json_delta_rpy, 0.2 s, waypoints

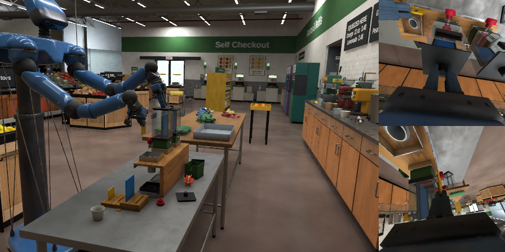R 686 -52 363, -2 73 -69, -100 1 3, 2. L 767 60 461, 35 0 -94, 0 100 0, 20. Base. Camera 1324 -1489 634, -25 95 -18, 97 26 3

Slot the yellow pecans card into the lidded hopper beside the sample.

{"right": {"position": {"x": -0.2, "y": 0.2, "z": 0.1}, "grip": 0.00}, "left": {"position": {"x": -0.2, "y": 0.5, "z": -0.8}, "grip": 0.00}, "base": {"forward": -0.1, "left": 0.1, "turn_left": 0.0}}
